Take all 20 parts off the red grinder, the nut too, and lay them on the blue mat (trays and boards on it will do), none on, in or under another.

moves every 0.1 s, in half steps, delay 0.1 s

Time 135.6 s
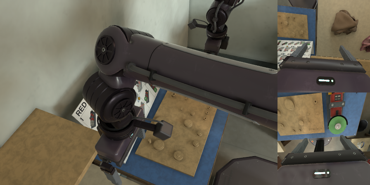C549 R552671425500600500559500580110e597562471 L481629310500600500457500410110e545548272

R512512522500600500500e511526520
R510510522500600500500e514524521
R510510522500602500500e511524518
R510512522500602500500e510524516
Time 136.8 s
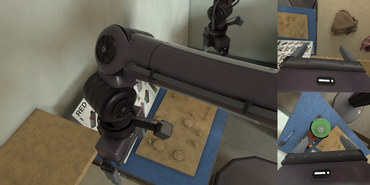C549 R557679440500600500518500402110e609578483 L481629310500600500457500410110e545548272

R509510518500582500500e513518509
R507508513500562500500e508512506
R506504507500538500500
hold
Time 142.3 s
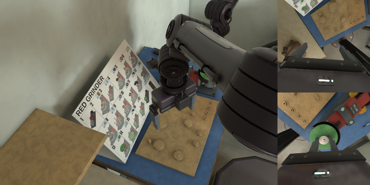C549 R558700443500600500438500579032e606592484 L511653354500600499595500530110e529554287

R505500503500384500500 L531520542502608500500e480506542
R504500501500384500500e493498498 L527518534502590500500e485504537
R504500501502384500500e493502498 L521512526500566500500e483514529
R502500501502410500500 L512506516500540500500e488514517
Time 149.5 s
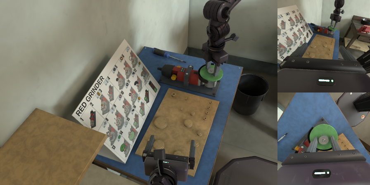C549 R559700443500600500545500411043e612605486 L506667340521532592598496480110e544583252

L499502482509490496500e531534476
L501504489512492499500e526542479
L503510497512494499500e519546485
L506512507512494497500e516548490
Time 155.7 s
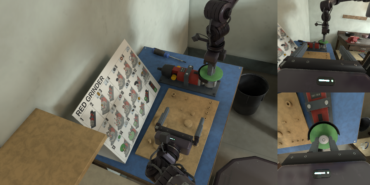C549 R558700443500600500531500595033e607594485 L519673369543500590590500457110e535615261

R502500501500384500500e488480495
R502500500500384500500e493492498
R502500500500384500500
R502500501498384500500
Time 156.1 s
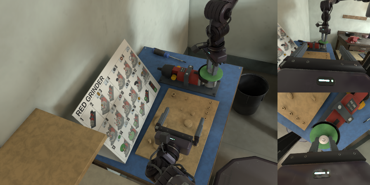C549 R558700443500600500447500585033e606592484 L519673369543500590590500457110e535615261

R502500500498384500500e500504500
R502500500500384500500
R502500500500384500500
R502500500500392500500
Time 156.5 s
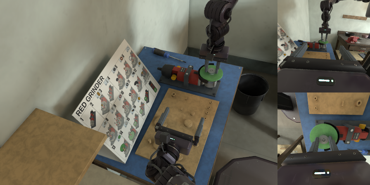C549 R558700443500600500401500513033e605591484 L520673369543500590590500457110e535616261

R502500500500432500500 L502500500
R502500500500476500500
hold
hold
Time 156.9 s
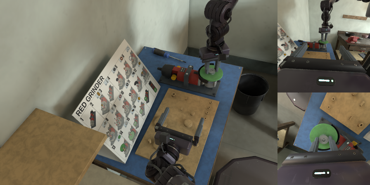C549 R558700443500600500402500482033e605589484 L519673369543500590590500457110e535616261

R502500500500500500510
hold
hold
hold
R502500501
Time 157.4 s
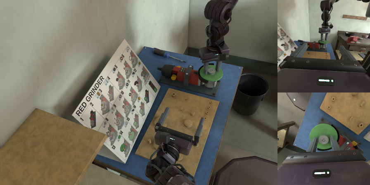C549 R558700443500600500402500482043e604589483 L519673369543500590590500457110e535616261

hold
R502498501500526502500
R502498500500574502500
R504500499500606500500
R502500501500614500500e505516503
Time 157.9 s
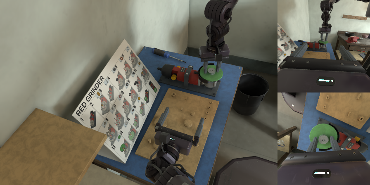C549 R558700443500600500402500519043e606592484 L519673369543500590590500457110e535616261

R502500501500616500500
R502500501500616500500
R502500500500616500500
R502498500500616500500e505514503
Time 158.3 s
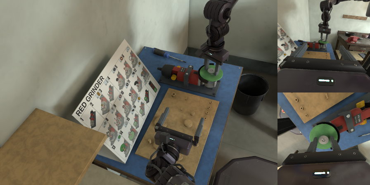C549 R558700443500600500452500588043e608596485 L519673369543500590590500457110e535615261

R504498499500616500500
R502498500500614500500
R502500500500616500500e502516500
R502500501500616500500
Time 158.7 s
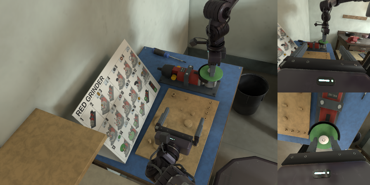C549 R558700443500600499537501593043e610600486 L519673369543500590590500457110e535616261

R502498501500616500500
R504498499500616500500e500510498
R504500499502616500500
R502500500500616500500
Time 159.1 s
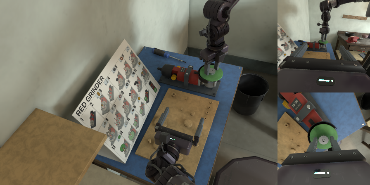C549 R558700443500600500595500530043e611602486 L519673369543500590590500457110e535616261

R502500500500616500500
R502498501500616500500
R502498500500614500500e500506500
R502500500500616500500
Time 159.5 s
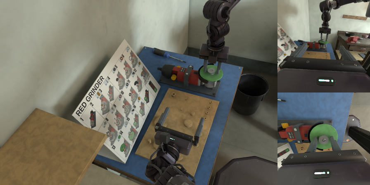C549 R558700443500600500589500455043e612605486 L519673369543500590590500457110e535616261

R502500500500616500500
R502500501500616498500e496498499
R502498501500616500500
R500498500500616500500e498504499
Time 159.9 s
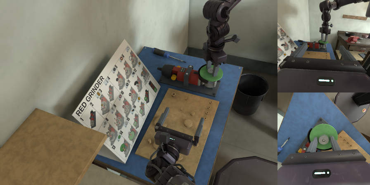C549 R558700443500600500511500401043e612606486 L519673369543500590590500457110e535615261

R504500499500590500500
R502498500500542500500
hold
hold
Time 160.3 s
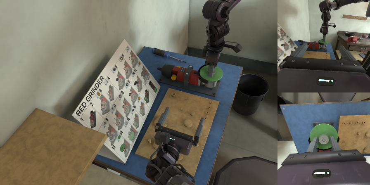C549 R558700443500600500460500408043e613607486 L519673369543500590590500457110e535616261

R502500500500500500460
R502500500500500500460
R504500501500500500460
hold
R502498500500500500467
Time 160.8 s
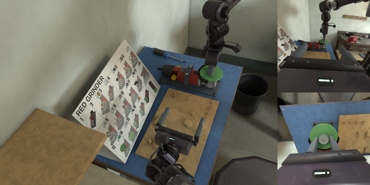C549 R558700443500600500460500409033e613607486 L519673369543500590590500457110e535616261

hold
R502498500500492500500
R502498500500450500500
R504498499500406500500e492486500
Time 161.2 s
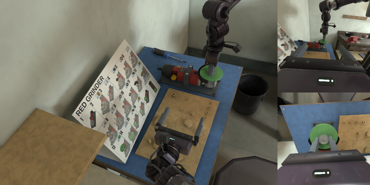C549 R558700443500600500467500406032e612607486 L519673369543500590590500457110e535616261

R504498501500388500500
R502498501500386500500
R502498501500384500500
R502498501500384500500e492484500
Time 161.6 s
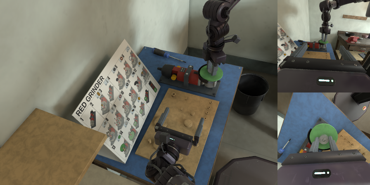C549 R558700443500600500548500412032e612604486 L519673369543500590590500457110e535616261

R502498501500384500500
R502498500500384500500
R502498500500384502500e491484498
R502498501500384502500
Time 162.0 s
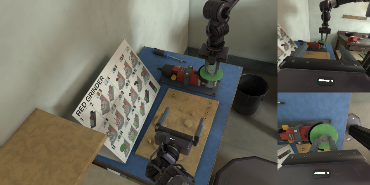C549 R558700443500600500598500481032e610601486 L519673369543500590590500457110e535616261

R502498501500384500500
R502498501500384500500e489484497
R502498501500384500500
R502498500500384502500
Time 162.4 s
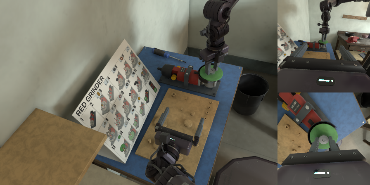C549 R558700443500600500577500564032e609597485 L519673369543500590590500457110e535616261

R502498500500384502500e489482497
R502498501500384500500
R502498501500384500500
R502498500500384500500e488482495
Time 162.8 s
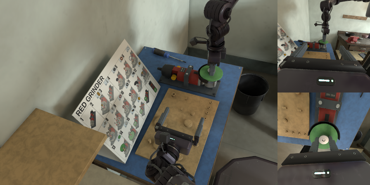C549 R558700443500600500499500600032e607594485 L519673369543500590590500457110e535616261

R502498500500384500500
R502498500500384500500e496492499
R502498500500384500500
R502498500498384500500e495496497
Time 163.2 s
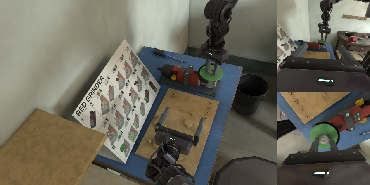C549 R558700443500600500422500563032e605591484 L519673369543500590590500457110e535615261

R502498500498384500500e502506501
R502498500500392500500
R502498500500432500500
hold
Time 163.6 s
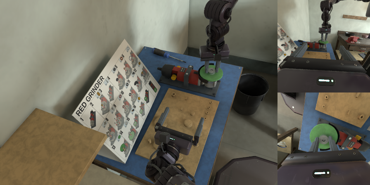C549 R558700443500600500401500487032e605591484 L519673369543500590590500457110e535615261

R504498499500496500500
hold
hold
R502498500500500500511
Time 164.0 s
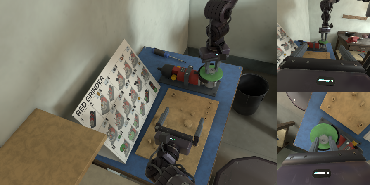C549 R558700443500600500402500482032e605591484 L519673369543500590590500457110e535615261

hold
hold
hold
R502500501500508500500
R502500501500550500500
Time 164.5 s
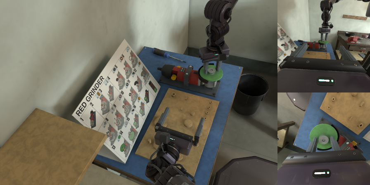C549 R558700443500600500401500484043e605591484 L519673369543500590590500457110e535615261

R504500501500594500500
R504498501500612500500
R502498501500614500500
R502500500500616500500e503514503
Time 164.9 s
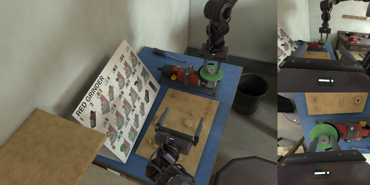C549 R558700443500600500419501558043e608595485 L519673369543500590590500457110e535615261

R502500500500618500500
R502498500500616500500
R502498500502616500500
R502500500502616500500e500514500
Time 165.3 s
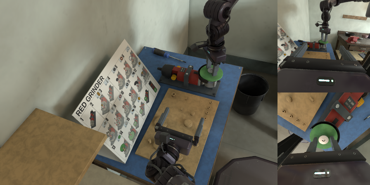C549 R558700443500600500494500600043e609599486 L519673369543500590590500457110e535616261

R502500501500616500500
R502500501500616500500
R504500499500616500500e500512498
R502498500500616500500
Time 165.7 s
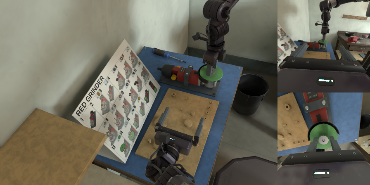C549 R558700443500600499574500568043e611602486 L519673369543500590590500457110e535616261

R502498500500616500500
R504500499502616500500
R502500501502616500500
R502498500500616500500e500510498
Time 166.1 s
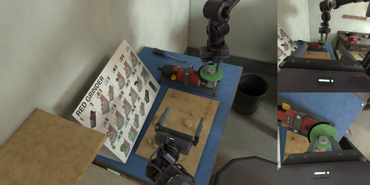C549 R558700443500600500599500486043e612605486 L519673369543500590590500457110e535616261

R502498500500616500500
R502500500500616500500e500506500
R502500501500616500500e496496499
R502498501500616500500
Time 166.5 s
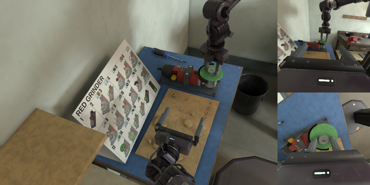C549 R558700443500600500552500415043e612606486 L519673369543500590590500457110e535616261

R502498500500616500500e498504499
R504500499500616500500
R502498500500608500500
R502500500500566500500
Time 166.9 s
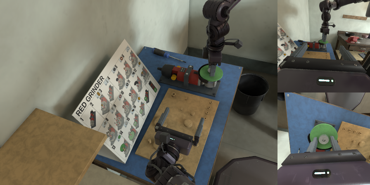C549 R558700443500600500469500405043e613608486 L519673369543500590590500457110e535616261

R502500500500522500500
R502498500500504500500
hold
hold
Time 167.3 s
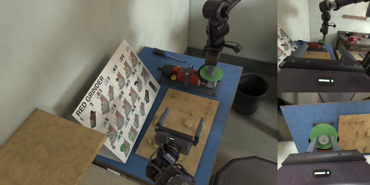C549 R558700443500600500459500409043e613608486 L519673369543500590590500457110e535616261

R502500501500500500460
R502500501500500500460
R502500500500500500460
R502498500
R502498500500500500460
hold
R502498500500490502500
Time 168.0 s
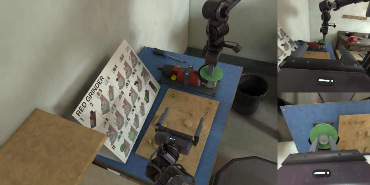C549 R558700443501600500459500409033e613608486 L519673369543500590590500457110e535616261

R502498501500450502500e496488501
R502498501500408500500
R502498501500388500500
R502498500500384500500
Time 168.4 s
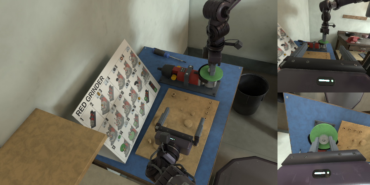C549 R558700443500600500506500400033e612606486 L519673369543500590590500457110e535616261

R502498500500384500500e492486500
R502498500500384500500
R502498501500384500500
R504498501500384500500e494482501
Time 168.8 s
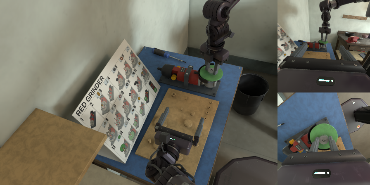C549 R558700443500600500581500441033e611604486 L519673369543500590590500457110e535616261

R504498499500384502500
R502498500500384500500
R502498501500384500500
R502498501500382500500e491484498
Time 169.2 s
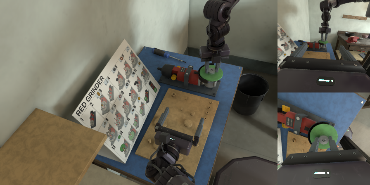C549 R558700443500600500597500525033e610601486 L519673369543500590590500457110e535616261

R502498501500384500500
R502498500500384500500
R502498500500384502500e491482498
R504498501500384502500
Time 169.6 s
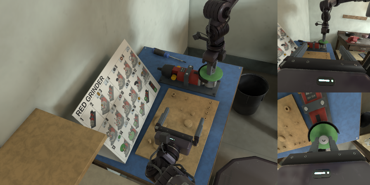C549 R558700443500600500542500591033e609597485 L519673369543500590590500457110e535616261

R502498501500384500500
R502498501500384500500e484480494
R502498501500384500500
R502498501500384500500
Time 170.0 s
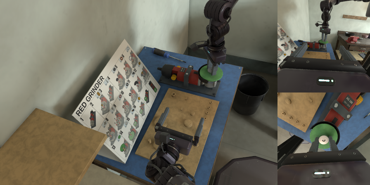C549 R558700443500600500456500590033e607593485 L519673369543500590590500457110e535615261

R502498500500384500500
R502498500500384500500e493498498
R502498500500384500500
R502498501500392500500
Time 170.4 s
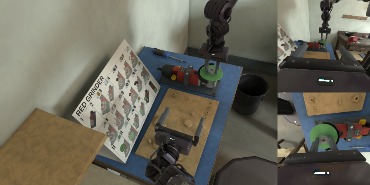C549 R558700443500600500403500523033e606591484 L519673369543500590590500457110e535615262

R502498501500432502500
R502498501500476502500
R502498501500496500500
hold
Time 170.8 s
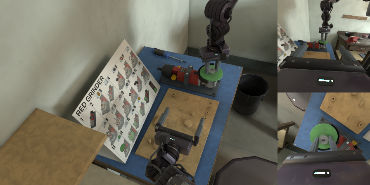C549 R558700443500600500402500482033e605590484 L519673369543500590590500457110e535615262

hold
R502498500500500500510
hold
hold
hold
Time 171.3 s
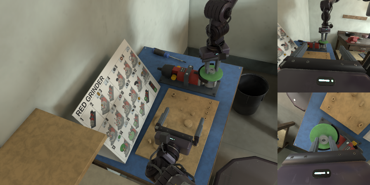C549 R558700443500600499402500482040e605590484 L519673369543500590590500457110e535615262

hold
hold
R504500501500508500500
R504500501500550500500
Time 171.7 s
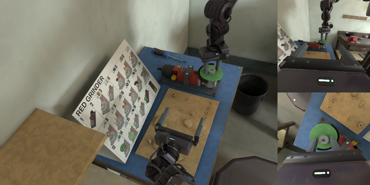C549 R558700443500600499401500484043e605590484 L519673369543500590590500457110e535615262

R502498500500592500500
R502498500500612500500
R502500501500616500500
R502500501502616500500e503516503
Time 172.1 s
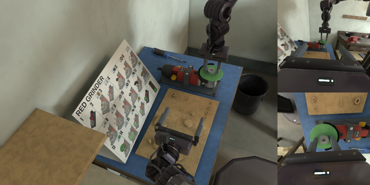C549 R558700443500600499419500558043e608594485 L519673369543500590590500457110e535615262

R502500500502616500500
R501498498500616500500
R504498501500616500500e504512501
R504500501500616500500
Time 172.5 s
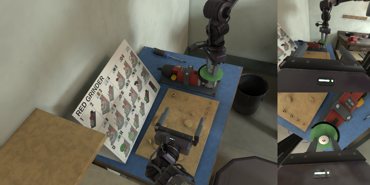C549 R558700443500600500494500600043e609598486 L519673369543500590590500457110e535615262

R502500500500616502500
R502500500500616500500
R502498500500616500500e500512498
R502498501500616500500
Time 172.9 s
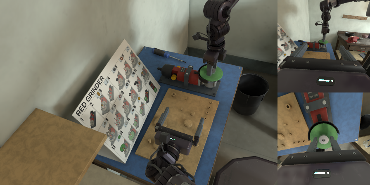C549 R558700443500600500573500568043e611601486 L519673369543500590590500457110e535615262

R502500500500616500500
R502500500500616500500
R502498500500616500500e500510498
R502498501500616500500
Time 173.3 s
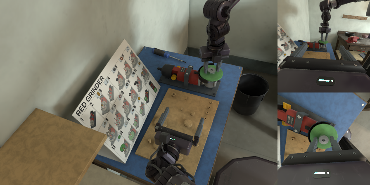C549 R558700443500600500599500486043e612604486 L519673369543500590590500457110e535615262

R502500501500616500500
R504500499500616498500
R502498500500616500500e493500498
R502500500500616500500e492488500
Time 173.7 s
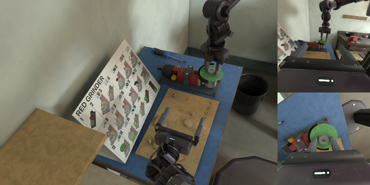C549 R558700443500600500552500415043e613606486 L519673369543500590590500457110e535615262

R502498500500616500500
R502498500500616500500
R502500501500608500500
R502500501500568500500
